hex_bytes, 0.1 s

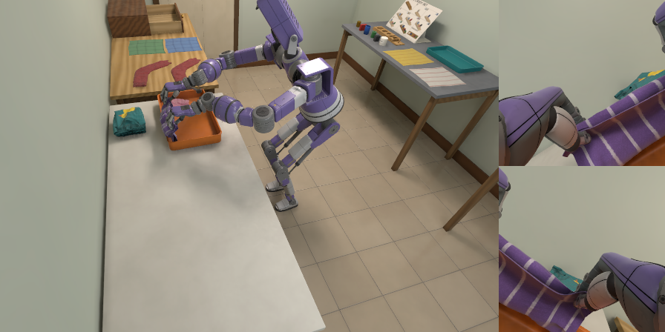R -396 903 1345, -50 85 -17, -81 -53 -26, 0, tips 15 40 126, 22 51 126, 5 50 126, -13 47 122. L -333 903 1154, -50 85 -17, 80 53 27, 0, tips 16 -36 124, 22 -50 125, 6 -49 125, -13 -47 122. Base. Camera 1034, 4 71 70, 100 -5 0

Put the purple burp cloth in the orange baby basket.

7FD7E0848800800800FFF800800800800800800800800800800800800803820841800800800FFF800800800800800800800800800800800800800800800
